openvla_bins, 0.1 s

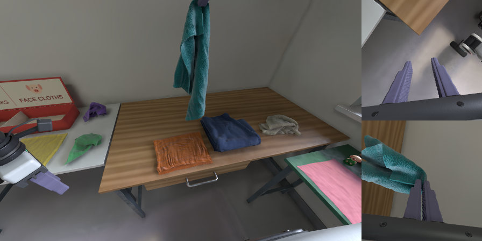R 60 -333 326, -28 -8 96, -19 -97 -14, 4. L -381 199 373, 0 74 67, 88 32 -35, 40. Base. Head -12 42. Camera 1369, 0 -74 -67

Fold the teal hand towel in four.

128 128 128 128 128 128 3 128 128 128 128 128 128 79 128 128 128 128 128
